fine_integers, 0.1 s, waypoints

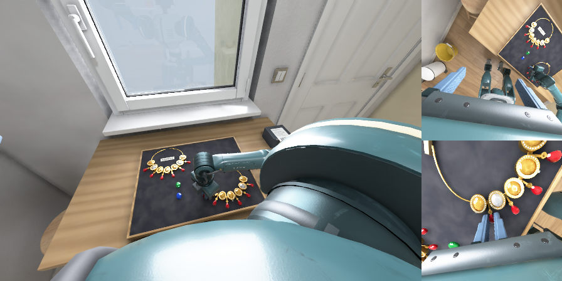R 315 -205 834, 1 -1 -100, -100 -4 -1, 12. L 389 150 1276, 0 0 -100, 0 -100 0, 110. Base. Head -39 44. Camera 93 -52 1402, 56 -46 -69, -63 -77 0
31460,-20497,83367,-22656,21759,-190,1173,38859,15034,127630,31413,21,22,11000,0,0,0,-6875,7670

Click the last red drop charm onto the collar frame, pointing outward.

31479,-20521,83373,-22561,21853,-56,0,38899,15030,127547,31416,21,20,11000,63,-48,9,-6851,7663
